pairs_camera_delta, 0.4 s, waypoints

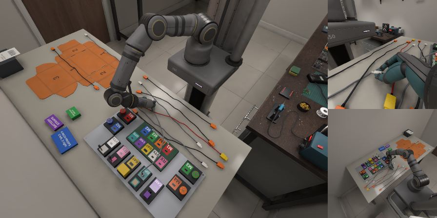R -57 -36 851, 25 -8 97, 91 35 -21, 0, tips 13 30 104, 16 46 106, 6 37 54. Base. Camera 696, 5 -57 -82

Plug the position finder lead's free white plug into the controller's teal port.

position x=+2 y=+2 z=-50 rotation rx=-11.0 ry=-6.4 rz=+24.4 thumb thumb_x=+2 thumb_y=+8 thumb_z=-2 index index_x=-1 index_y=-9 index_z=-3 middle middle_x=+0 middle_y=+0 middle_z=-1
